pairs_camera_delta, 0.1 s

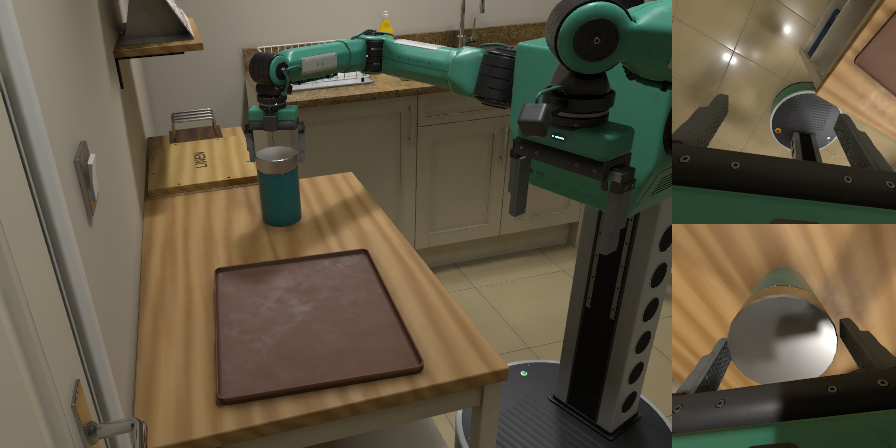R -141 -162 1435, 4 89 45, 99 1 -12, 110. L 256 -2 679, 4 89 45, -57 -35 74, 110. Base. Camera 661, -4 -89 -45

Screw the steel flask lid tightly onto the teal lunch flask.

R: position x=-2 y=-1 z=-4 rotation rx=+0.0 ry=-9.9 rz=-4.8 | L: position x=+0 y=+0 z=+0 | base forward=+0 left=+0 turn_left=+0.0
